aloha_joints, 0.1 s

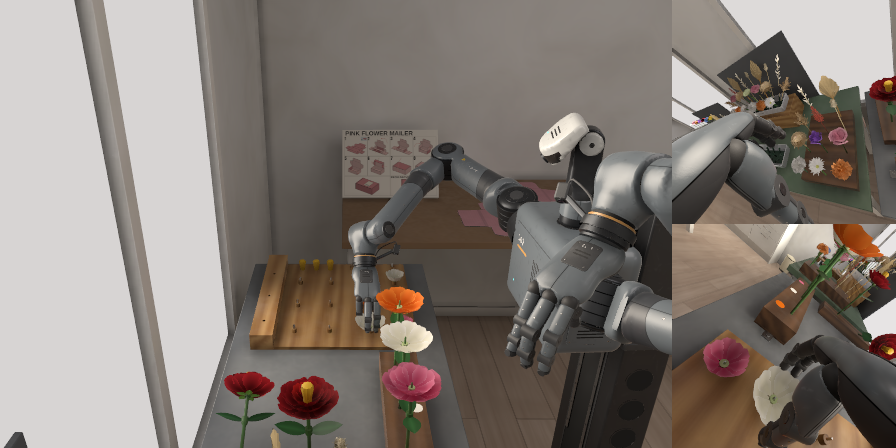R joints 74 87 -85 124 120 -44 -52, 462 -175 56, 0 0 -100, 4 100 0, 75, tips 16 0 124, 28 91 124, 6 93 124, -13 41 64. L joints 106 136 -58 103 -84 107 -155, 300 478 472, 0 0 -100, -82 -58 -1, 96, tips 17 13 122, 29 -106 123, 6 -107 125, -18 -107 121. Torso joints 584. Base. Camera 594 1067 910, -3 -91 -42, -100 4 -1
[1.856, 2.366, -1.007, 1.804, -1.473, 1.864, -2.702, 1.00, 0.017, 0.013, 0.122, 0.029, -0.106, 0.123, 0.006, -0.107, 0.125, -0.018, -0.107, 0.121, 1.297, 1.512, -1.476, 2.158, 2.103, -0.767, -0.910, 0.79, 0.016, 0.000, 0.124, 0.028, 0.091, 0.124, 0.006, 0.093, 0.124, -0.013, 0.041, 0.064, 0.584, 0.000, 0.000, 0.000]

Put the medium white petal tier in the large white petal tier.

[1.856, 2.367, -1.008, 1.805, -1.473, 1.864, -2.702, 1.00, 0.017, 0.013, 0.122, 0.029, -0.106, 0.123, 0.006, -0.107, 0.125, -0.018, -0.107, 0.121, 1.318, 1.536, -1.448, 2.172, 2.126, -0.800, -0.894, 0.63, 0.017, 0.003, 0.124, 0.027, 0.090, 0.125, 0.006, 0.093, 0.124, -0.013, 0.041, 0.064, 0.584, 0.000, 0.000, 0.000]
